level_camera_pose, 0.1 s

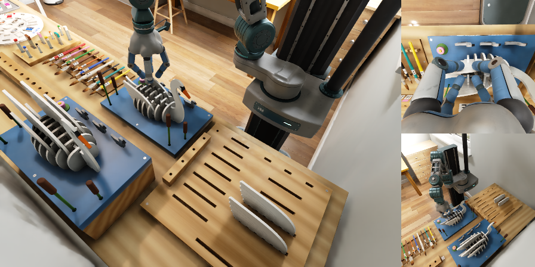R -141 506 635, 0 100 -1, 14 -1 -99, 31, tips 0 -25 158, 25 0 157, 0 25 158, -25 0 158. Base. Camera 1491, 5 80 60, 100 -7 0
R465626409500600499514499401031t500500500i500500500m500500500r500500500 B500500500

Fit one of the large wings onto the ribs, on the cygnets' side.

R468622408500600499514499401030
